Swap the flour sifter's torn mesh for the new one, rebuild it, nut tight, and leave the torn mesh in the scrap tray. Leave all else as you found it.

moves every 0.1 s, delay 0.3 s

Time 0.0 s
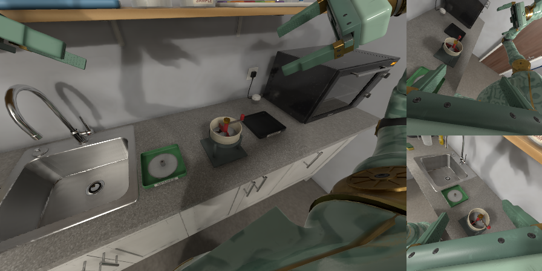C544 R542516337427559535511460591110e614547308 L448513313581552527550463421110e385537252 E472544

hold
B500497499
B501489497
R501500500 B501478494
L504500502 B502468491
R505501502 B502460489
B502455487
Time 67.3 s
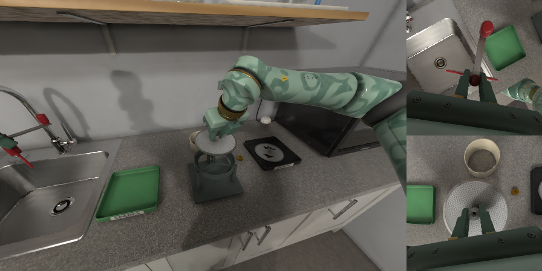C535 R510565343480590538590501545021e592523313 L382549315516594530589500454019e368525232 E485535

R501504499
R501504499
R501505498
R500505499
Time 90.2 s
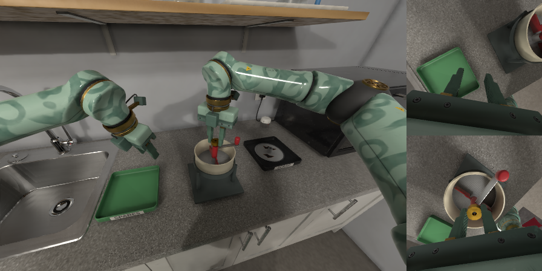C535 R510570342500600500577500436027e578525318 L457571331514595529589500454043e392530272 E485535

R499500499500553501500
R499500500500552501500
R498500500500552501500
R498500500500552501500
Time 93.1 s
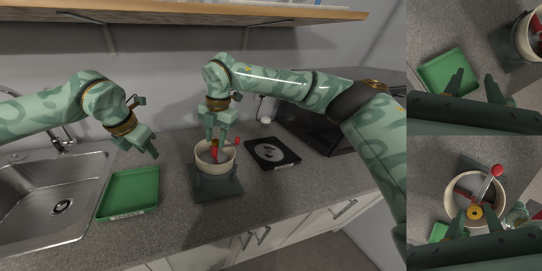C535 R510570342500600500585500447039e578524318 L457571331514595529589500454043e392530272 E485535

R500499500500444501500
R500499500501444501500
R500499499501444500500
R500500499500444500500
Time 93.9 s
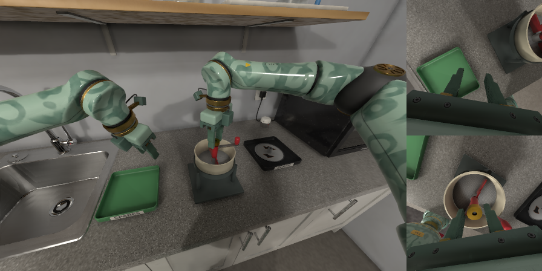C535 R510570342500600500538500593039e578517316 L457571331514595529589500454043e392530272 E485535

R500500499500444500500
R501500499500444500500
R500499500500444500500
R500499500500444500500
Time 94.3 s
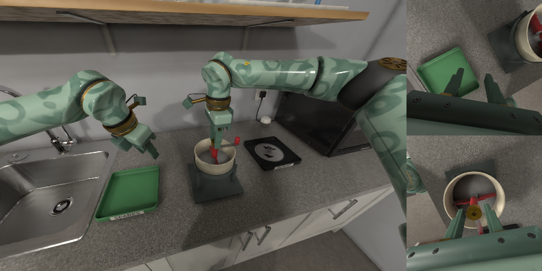C535 R510570342500600500458500591039e578514315 L457571331514595529589500454043e392530272 E485535

R500500499500444500500
R500499499500444501500
R500499499500448500500
R500500499500467500500
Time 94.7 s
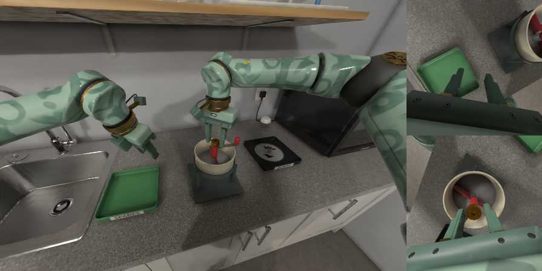C535 R510570342500600500408500540039e577513315 L457571331514595529589500454043e392530272 E485535

hold
hold
R501499500
R501499500500500500461
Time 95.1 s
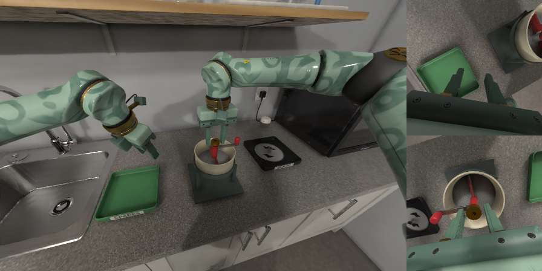C535 R510570342500600500404500471039e577511314 L457571331514595529589500454043e392530272 E485535

hold
hold
hold
R499500499500504500500
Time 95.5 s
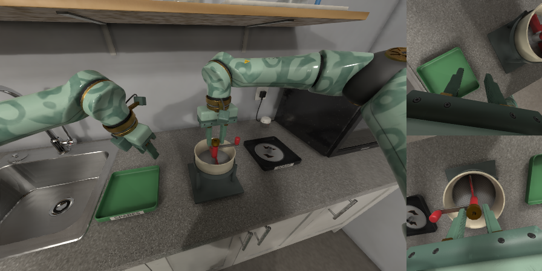C535 R510570342500600500404500471029e577511314 L457571331514595529589500454043e392530272 E485535

R499500499500523500500
R499500499500544500500
R499500499500554500500
R499500499500556500500
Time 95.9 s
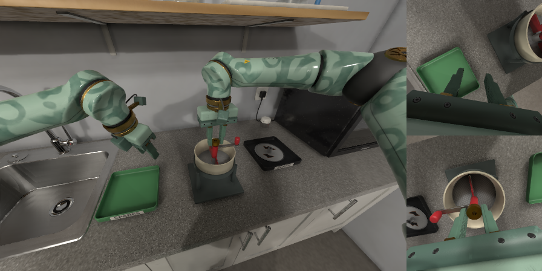C535 R510570342500600500403500477029e577511314 L457571331514595529589500454043e392530272 E485535

R499500499500556500500
R499499499500556500500
R499499499499556500500
R499499499499557500500
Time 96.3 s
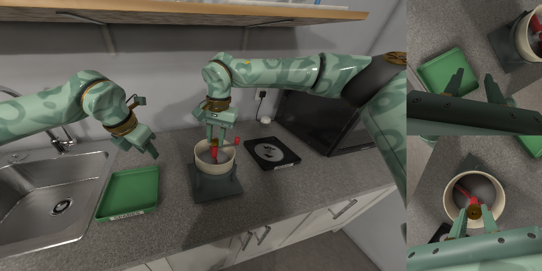C535 R510570342500600500420500560029e578513315 L457571331514595529589500454043e392530272 E485535

R499499499500557500500
R499499499500556500500
R499499500499556500500
R499499500500556500500e500509503
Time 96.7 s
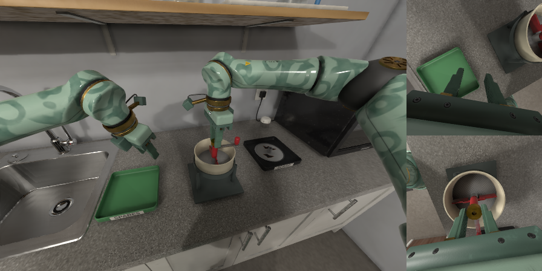C535 R510570342500600500490500600029e578515315 L457571331514595529589500454043e392530272 E485535

R499499500500556500500
R499500500500557501500
R499499500500557501500
R499499500500556500500
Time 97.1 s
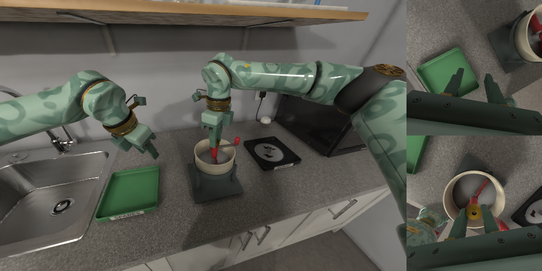C535 R510571342500600500566500575029e578519316 L457572331514595529589500454043e392530272 E485535

R499499500500556500500
R499499500500557501500
R499499500500557501500
R499499500500556500500
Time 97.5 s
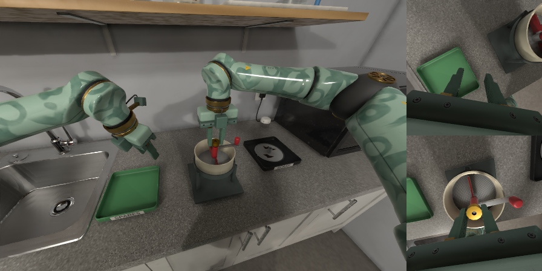C535 R510571342500600500599500513029e578521317 L457572331514595529589500455043e392530272 E485535

R500499500500556500500
R500499500500556501500
R500499500500556501500
R500499500500556501500
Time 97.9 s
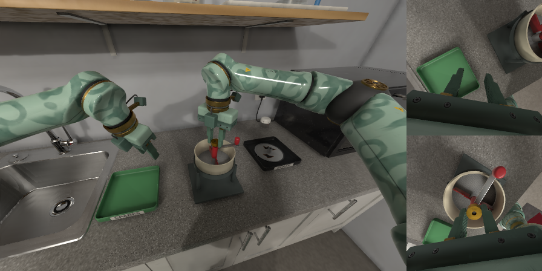C535 R510571342500600500577500436029e578524318 L457572331514595529589500454043e392530272 E485535

R500499500500556500500
R500499500500556500500
R500499500500556501500
R500499500500552501500
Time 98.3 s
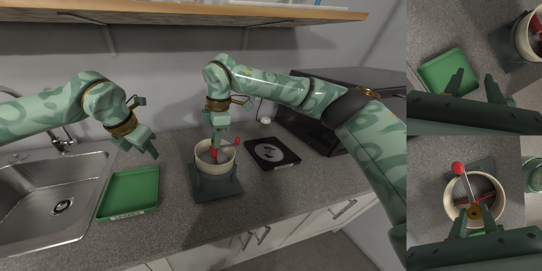C535 R510571342500600500505500400029e578528319 L457572331514595529589500454043e392530272 E485535

R500499500500533500500
R500499500500513500500
hold
hold
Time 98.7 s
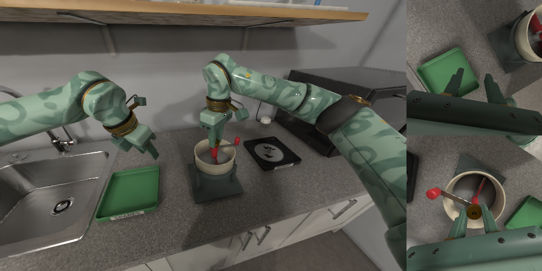C535 R510571342500600500432500426029e577533319 L457572331514595529589500454043e392530272 E485535

R500499500500500500510
hold
hold
hold
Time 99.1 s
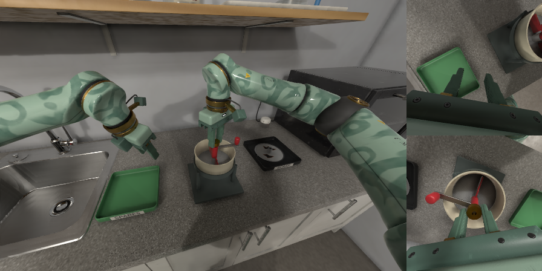C535 R510571342500600500431500428039e577533319 L457572331514595529589500454043e392530272 E485535

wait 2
R500500499500477500500
R500500499500454500500
R500499499500445500500
R500499499500444500500
R500499500500444500500
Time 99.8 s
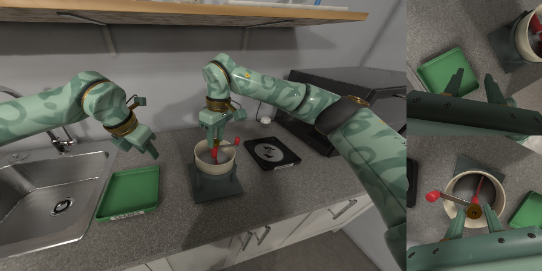C535 R510571342500600500440500420039e577532319 L457572331514595529589500454043e392530272 E485535

R500499500500444500500
R500500499500444500500
R500500499501444501500
R500499499501445501500
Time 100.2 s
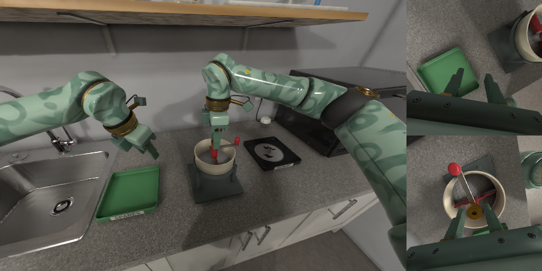C535 R510571342500600500528500404039e578526318 L457572331514595529589500454043e392530272 E485535

R500499499500445500500
R500499499500444500500
R500499500501444500500
R501499500501444500500
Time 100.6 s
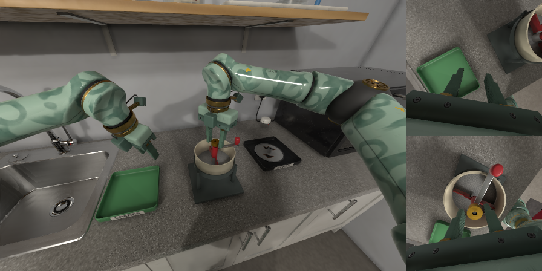C535 R510571342500600500589500455039e578523317 L457572331514595529589500454043e392530272 E485535

R500500499500444500500
R500500499500444500500
R500499500501445500500
R500499499500445500500
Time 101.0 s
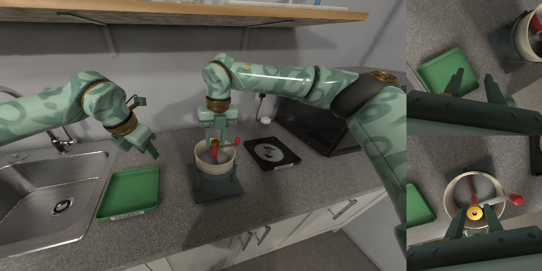C535 R510571342500600500594500535039e578519317 L457572331514595529589500454043e392530272 E485535

R500499499500444500500
R500500499500444500500
R500499500500444501500
R500499500500444501500
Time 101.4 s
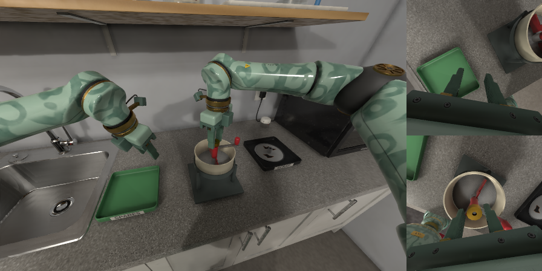C535 R510571342500600500548500588039e578517316 L457572331514595529589500454043e392530272 E485535

R501500500501444500500
R501500499501444500500
R500499499500444500500
R500499499500444500500
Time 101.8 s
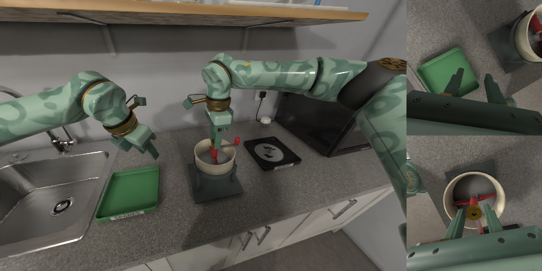C535 R510571342499600500458500591039e578514315 L457572331514595529589500454043e392530272 E485535

R500500499500445500500
R500499499500445500500
R500499500501448500500
R500500500500467500500
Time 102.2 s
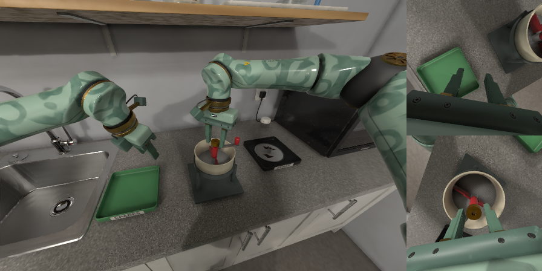C535 R510571342500600500409500541039e578513315 L457572331514595529589500454043e392530272 E485535

R500500499500487500500
hold
hold
R500499499500501500461
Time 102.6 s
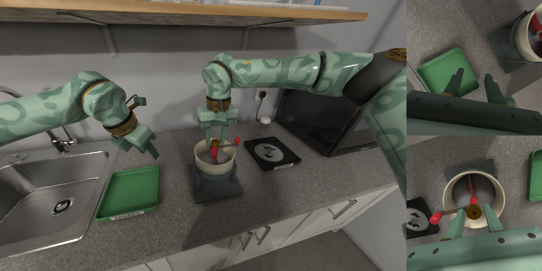C535 R510571342500600500404500474039e577511314 L457572331514595529589500454043e392530272 E485535

hold
hold
hold
R499499499500504500500
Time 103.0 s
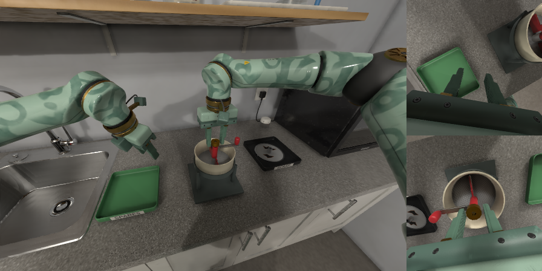C535 R510571342500600500404500472029e577511314 L457572331514595529589500454043e392530272 E485535

R499499499500523500500
R499500499500543500500
R499500499500554500500
R499500499499556500500
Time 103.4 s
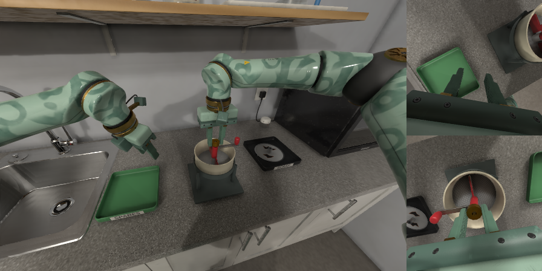C535 R510571342500600500401500485029e577512314 L457572331514595529589500454043e392530272 E485535

R499499499499556500500
R499499499500556500500
R499499499500557500500
R499499499499557500500
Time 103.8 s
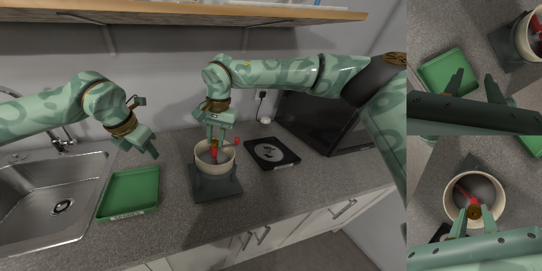C535 R510571342500600500414500552029e577513315 L457572331514595529589500454043e392530272 E485535

R499499500499556500500
R499499500500556500500e500509503
R499499500500557500500
R499499500500557501500
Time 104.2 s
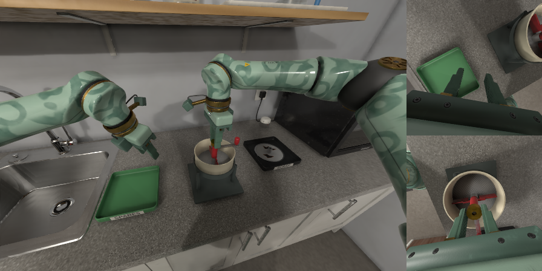C535 R510571342500600500480500598029e578515315 L457572331514595529589500454043e392530272 E485535

R499499500500557501500
R499499500500556500500
R499499500500556500500
R499499500500556501500
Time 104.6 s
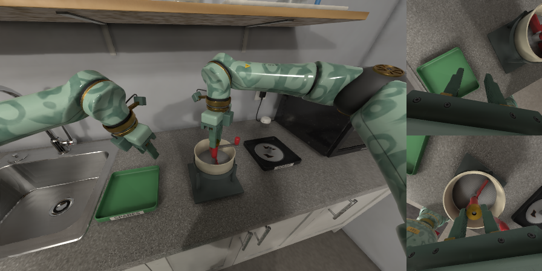C535 R510570342500600500566500575029e578518316 L457571331514595529589500454043e392530272 E485535

R499499500500557501500
R499499500500557500500
R499499500500556500500
R499499500500556501500
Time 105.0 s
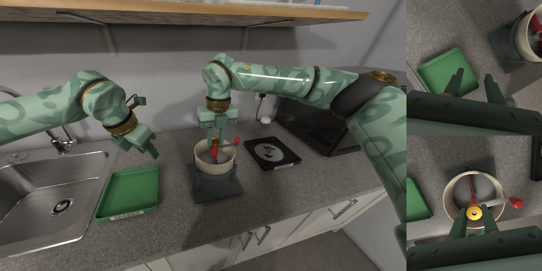C535 R510571342500600500599500513029e578520317 L457571331514595529589500454043e392530272 E485535

R499499500500557501500
R500499500500556500500
R500499500500556500500
R499499500500556500500
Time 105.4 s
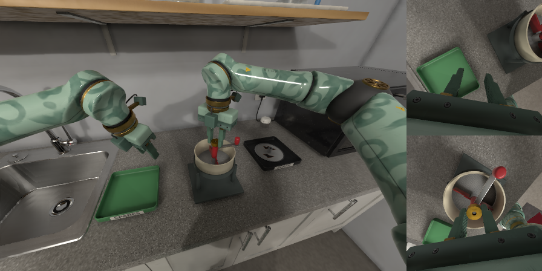C535 R510571342500600500577500436029e578524318 L457571331514595529589500454043e392530272 E485535

R499499500500556501500
R499499500500556501500
R500499500500556500500
R500499500500552500500
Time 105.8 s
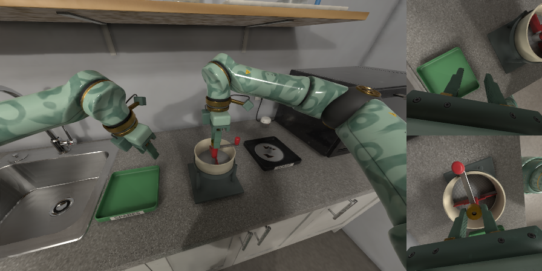C535 R510571342500600500505500400029e578527319 L457571331514595529589500454043e392530272 E485535

R500499500500533501500
R500499500500513501500
hold
hold
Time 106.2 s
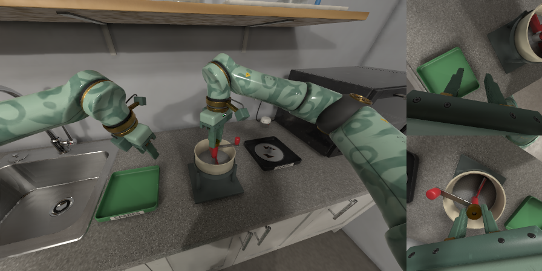C535 R510571342500600500435500424029e577532319 L457571331514595529589500454043e392530272 E485535

R500499500500500500510
hold
hold
hold
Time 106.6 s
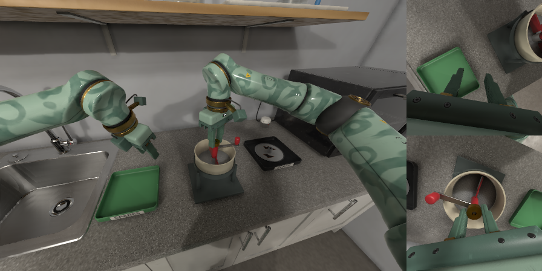C535 R510571342500600500431500428029e577532319 L457571331514595529589500454043e392530272 E485535

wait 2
R500499499500477500500
R500499499500455500500
R500500499500446500500
R500500499500446500500
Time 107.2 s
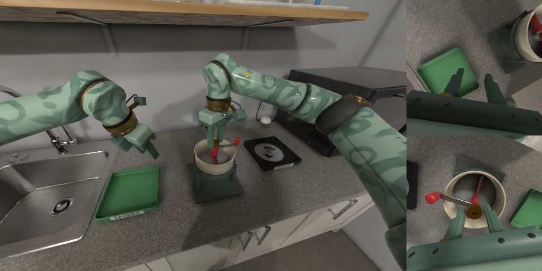C535 R510571342500600500431500428039e577532319 L457571331514595529589500454043e392530272 E485535

R500499500500445500500
R500499500501445500500
R500499499501446500500
R500500499500446500500
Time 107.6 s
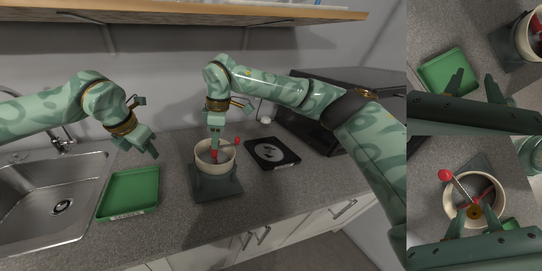C535 R510571342500600500496500400039e578528319 L457571331514595529589500454043e392530272 E485535

R500499499500445500500
R500499499500445500500
R500499500500445500500
R500500500500445500500
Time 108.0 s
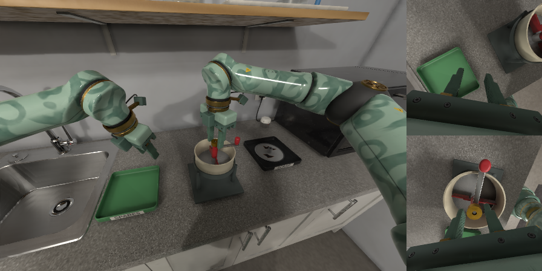C535 R510571342500600500569500428039e578524318 L457571331514595529589500454043e392530272 E485535

R500499500501446501500
R500499499501446501500
R501500499500446500500
R500500499500445500500
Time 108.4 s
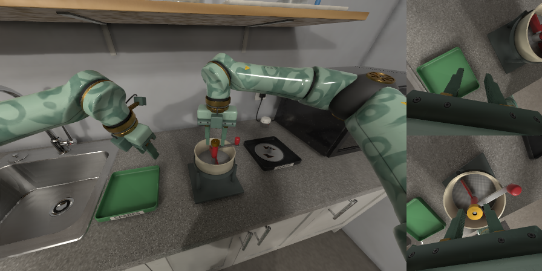C535 R510571342500600500600500500039e578520317 L457571331514595529589500454043e392530272 E485535

R500500499500445500500
R500499500501445500500
R500499499500446500500
R500499499500446500500
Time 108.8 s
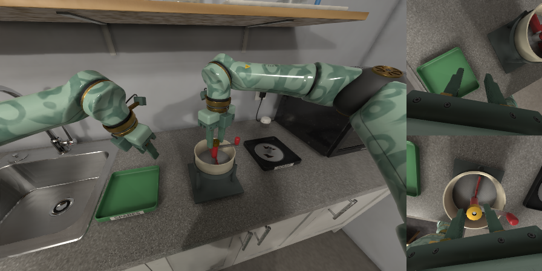C535 R510571342500600500569500572039e578518316 L457571331514595529589500454043e392530272 E485535

R500499500500445500500
R500500500500445500500
R500500499500446501500
R500499499500446501500
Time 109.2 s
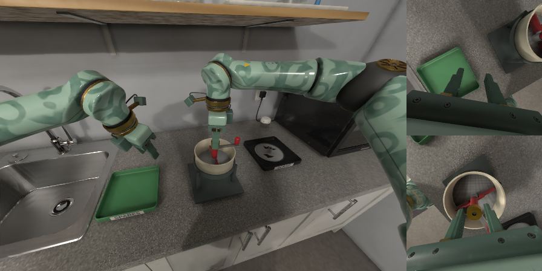C535 R510571342500600500496500600039e578515315 L457571331514595529589500454043e392530272 E485535

R501499500501445500500
R500500499501449500500
R500499499500468500500
R500499500500488500500
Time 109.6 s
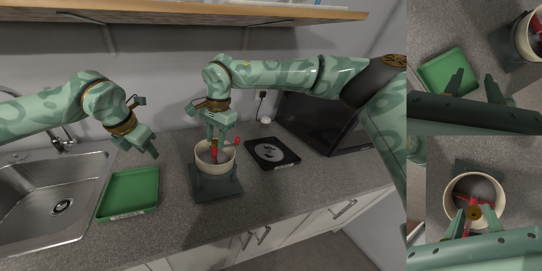C535 R510571342500600500419500559039e578513315 L457571331514595529589500454043e392530272 E485535

hold
R500500499500500500500
R500500499500500500461
hold
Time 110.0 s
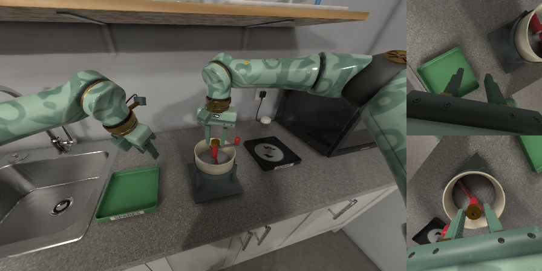C535 R510571342500600500403500523039e578512314 L457571331514595529589500454043e392530272 E485535

hold
hold
R499499500500504500500
R499499500500521500500
R499499500500540500500
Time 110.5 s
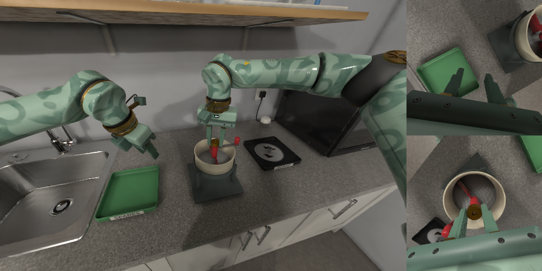C535 R510571342500600500403500523029e577512314 L457571331514595529589500454043e392530272 E485535

R500499500500549500500
R500499500500551500500
R500499500500552500500
R499499500500551500500
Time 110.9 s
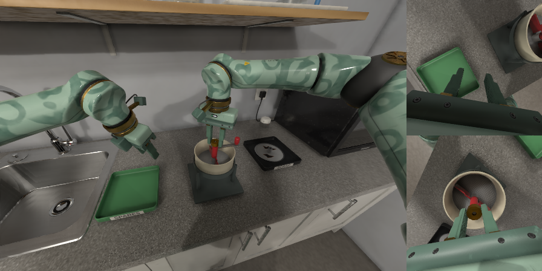C535 R510571342500600500414500550029e577513315 L457571331514595529589500454043e392530272 E485535

R499499500499551500500
R499499500499551500500
R500499500500551500500
R500499500500551500500
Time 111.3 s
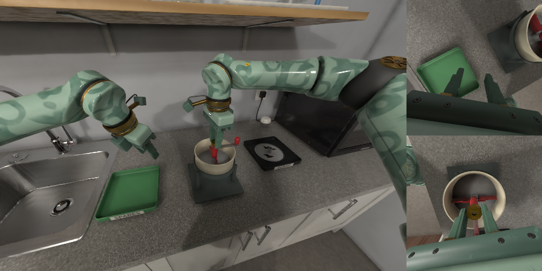C535 R510571342500600500480500598029e578515315 L457571331514595529589500454043e392530272 E485535

R500499500500551500500
R500499500500551500500e500509503
R499499500500551500500
R499499499500551501500
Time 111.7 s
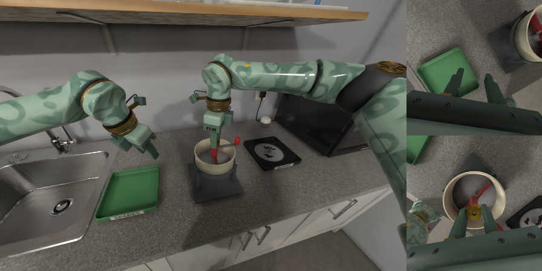C535 R510571342500600500544500590029e578517316 L457571331514595529589500454043e392530272 E485535

R499499499500551501500
R500499499499549500500
R499499499499538500500 L500499499
R499499499500526500500
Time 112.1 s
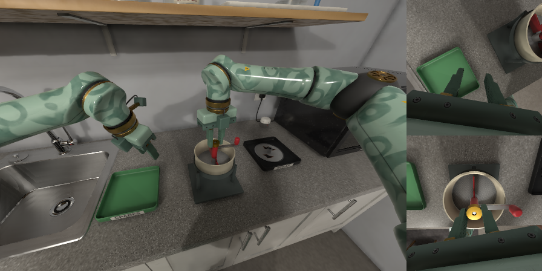C535 R510571342500600500597500526029e578521317 L457572331514595529589500455043e392530272 E485535

R499499500500520501500
R499499500500518501500
R499499500500518500500
R499499500500519500500
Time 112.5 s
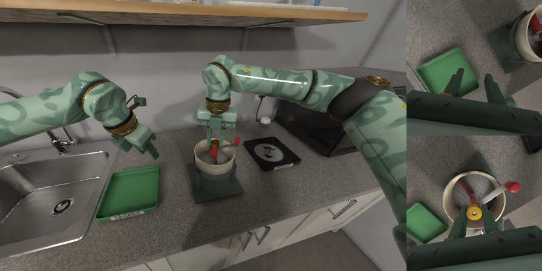C535 R510571342500600500597500476029e578523318 L457572331514595529589500454043e392530272 E485535

R499499500500519500500
R499499499500518500500
R499499499500514501500
R499499499500509501500
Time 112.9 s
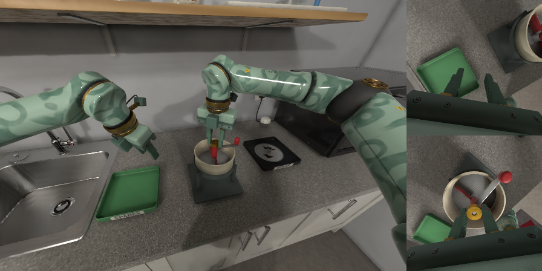C535 R510571342500600500587500450029e578524318 L457572331514595529589500454043e392530272 E485535

R499499500500506500500
R499499500500506500500
R499499500501506500500
R499499500501506500500
